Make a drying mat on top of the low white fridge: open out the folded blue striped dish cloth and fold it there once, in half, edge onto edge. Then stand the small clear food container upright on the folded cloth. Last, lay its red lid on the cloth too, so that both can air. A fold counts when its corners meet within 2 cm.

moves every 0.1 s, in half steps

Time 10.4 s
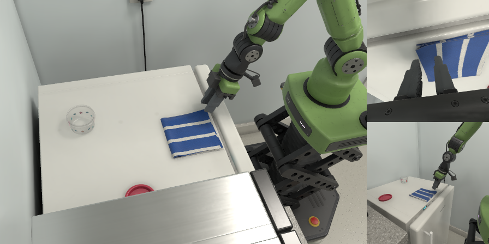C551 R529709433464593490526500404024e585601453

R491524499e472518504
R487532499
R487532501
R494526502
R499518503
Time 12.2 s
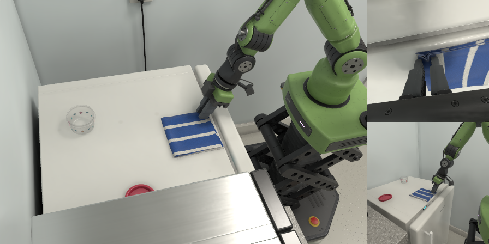C551 R526717433463593490526500404014e577607453

hold
R501500502499500498495
hold
hold
hold
hold
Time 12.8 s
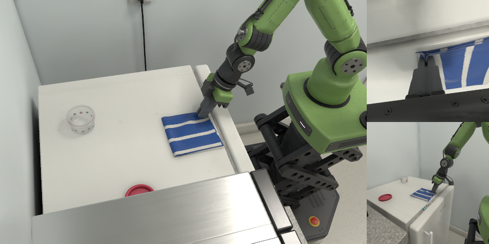C551 R526717433464593490526500404003e577607453

R501488502
R498474501
R496464500
R498466501
R501478502
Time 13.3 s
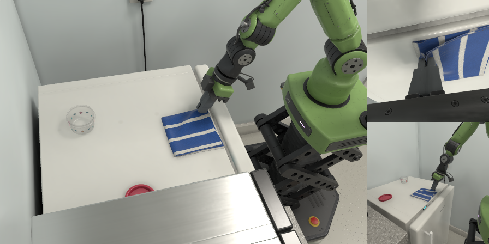C551 R525712433464593490526500404003e580604453

hold
hold
hold
hold
R496486501496514500500
R487472501489528498500
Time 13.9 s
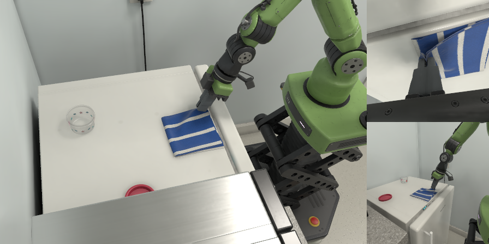C551 R525710433464593490523499403003e581603453

R481460501482542498500
R477452502478554498500
R472448500477558496500
R465450498474558495500
R456454498474560495500
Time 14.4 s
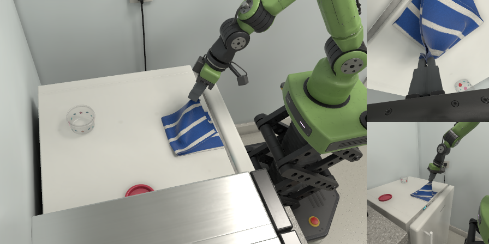C551 R518698433462592490476480405003e585600455

R451458495475560497500
R445464491475558497500
R444470487475558497500
R443478485474558495500
R442486482474558495500
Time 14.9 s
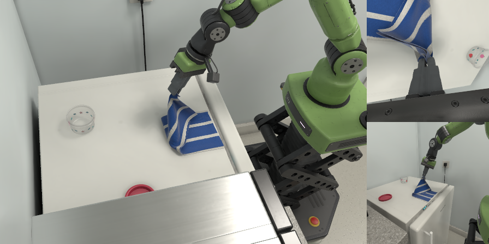C551 R501690430461591490427462443003e580604454

R441494475473558497500
R442500467473558497500
R441506465473558497500
R439514463473558496500
R438522466473558496500
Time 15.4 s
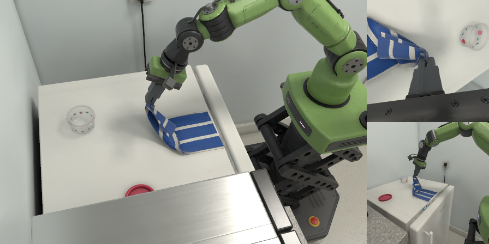C551 R485692421459591489409459498002e567616449

R437526471473558497500
R439532481473558497500
R444540487473556497500
R447554490475550497500
R454564492480540499500
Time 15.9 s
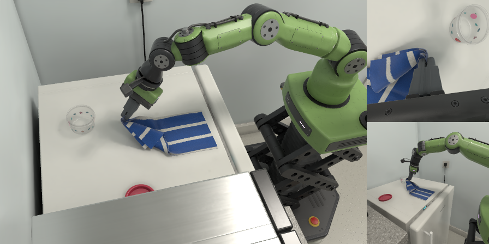C551 R471702416457590489418467547002e555637441

R468562495489526500500
R482550498494512502500
R491540499
R494532502
R498518501500500500500
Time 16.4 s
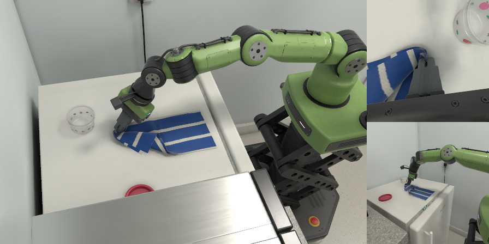C551 R465716415456589489425470558002e551651438

hold
hold
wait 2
R503498503500500500514
hold
hold
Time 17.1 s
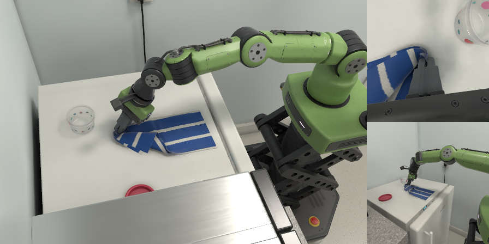C551 R465717415456589489425470558002e551652438

hold
R503498501
hold
hold
hold
R494498502499500503500
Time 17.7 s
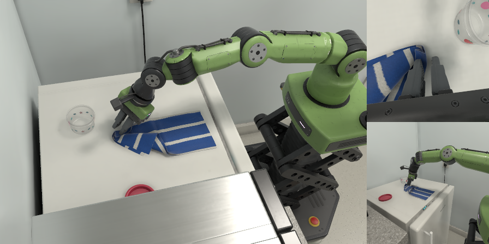C551 R465716415456589489425470558016e551652437

R484498502498500507500
R476490505498500511500
R476476505496500512500
R481464505497500510500
R490460502498500505500
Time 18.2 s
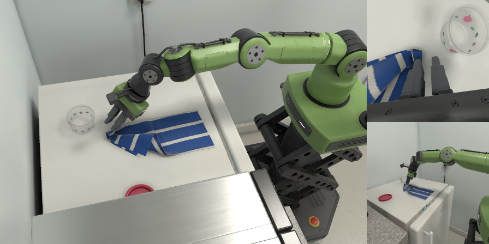C551 R459712416449585488427465559016e551654438

R508462499503494501540
R531468497509482496540
R554466494517466489540
R576458490526450484540
R589452492529442480530
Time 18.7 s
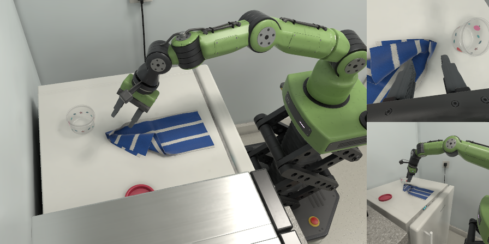C551 R471702413460591487411465530052e554641439

R595450496531440480500
R584456502529446480500
R565464507523456482500
R541476506515472488500
R519490505
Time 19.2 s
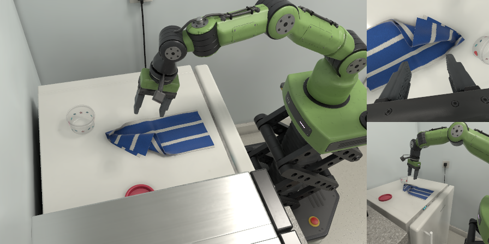C551 R487693413476597494404476488060e562627437

hold
hold
hold
R502500499503484503464
R500504500505464507500
R497508499509446512500
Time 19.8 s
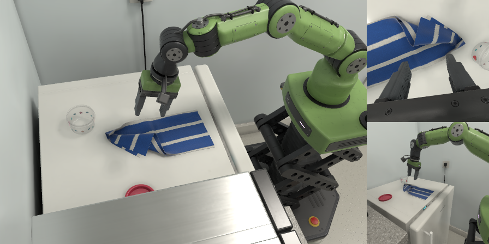C551 R487694413475597493406474476060e562626438

R494508500509436514500
R490510497510430515500
R488510496510428515500
R488510492510428515500
R491510486512428515500
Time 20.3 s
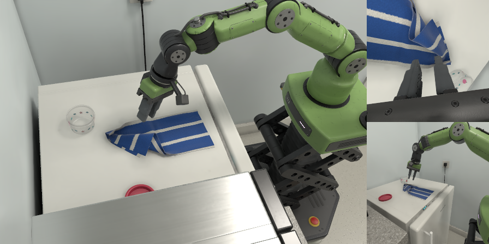C551 R484698412470594485444469423024e562625441

R495510481512428515500
R498510477510426515500
R498508479510428515500
R499510481511428517500
R500510478511426517500
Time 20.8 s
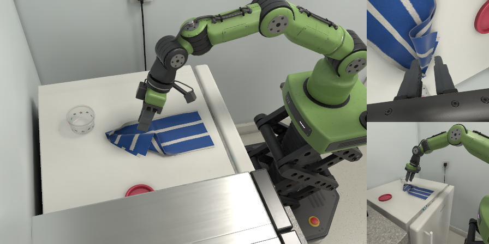C551 R483701406470592476501475403024e560629441

R500510478512426515500
R503510480512428515500
R504512481510428515500
R505512481510428515500
R506512483510430515500
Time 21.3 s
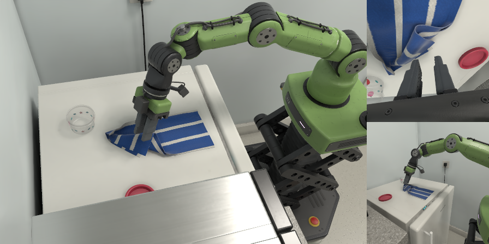C551 R483705400478592467570491429024e555638441

R505508485509442512500
R505506492507458508500
R503502497504478505500
hold
hold
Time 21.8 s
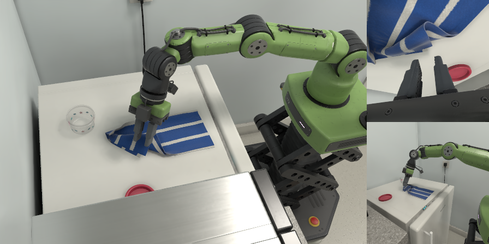C551 R483706397483592465589500455024e552646441

R503498503
hold
hold
R500514496497494503497
R499530492494488507500
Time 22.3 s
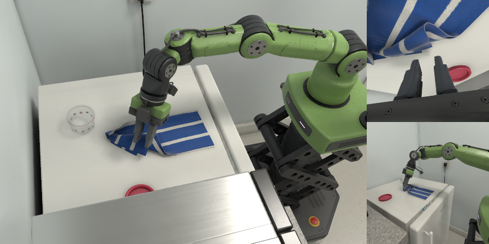C551 R483709397482592464591501458024e552646441

R498542488493486509500
R496540489493486509500
R499534492496490506500
R501524497
R503512501
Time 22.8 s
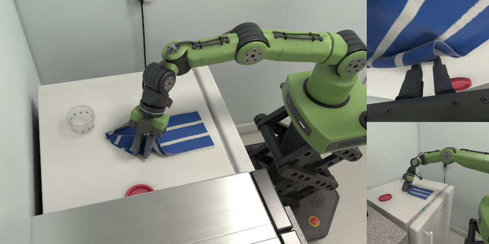C551 R482718394481589459594504466021e551652440

hold
R501502504500500500500
R501502504500500500490
R503502503500500500490
R503502503500500500490
R503502501500500500494
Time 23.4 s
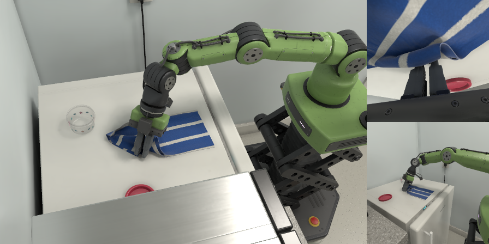C551 R482718394481589458594505466012e551652441

R503502501499500498494
R503502501501500497494
hold
R503502503500502500500
hold
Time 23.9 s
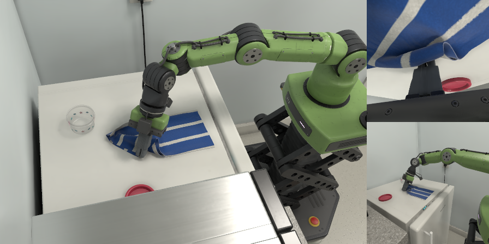C551 R482718394481589458594504466003e551652441

hold
hold
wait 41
R501482504
R500462506
R498448507
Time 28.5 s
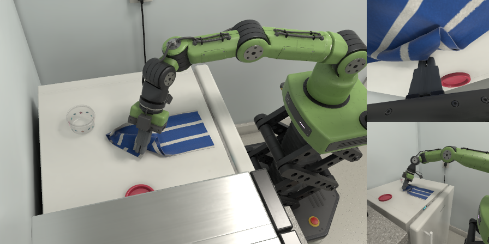C551 R482713395481589459594504465002e551650441

R502450506
R501468504
R503488501
hold
hold
hold
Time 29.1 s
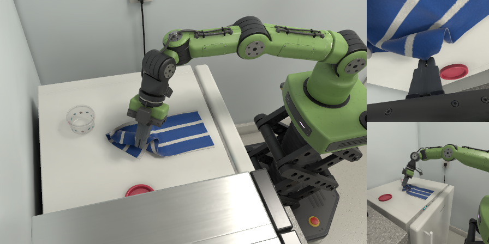C551 R482708395481589459594504465002e551648442

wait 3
R504498500
hold
R503496501
hold
hold
